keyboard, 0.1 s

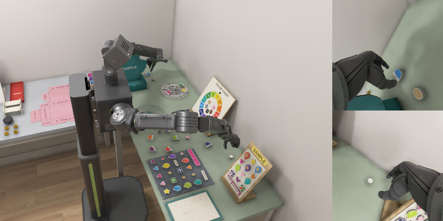R 401 1143 1100, 0 100 0, 97 0 26, 26, tips 13 12 104, 13 66 105, 5 36 63, -8 33 56, -18 33 50. L -65 1197 1957, -27 96 -7, 23 -1 -97, 23, tips 12 -15 104, 12 -64 105, 6 -37 62, -8 -34 55, -18 -33 50. Base. Camera 1265, 3 64 77, 100 -5 0

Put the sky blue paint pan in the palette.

L> a2 f6 w1 x1
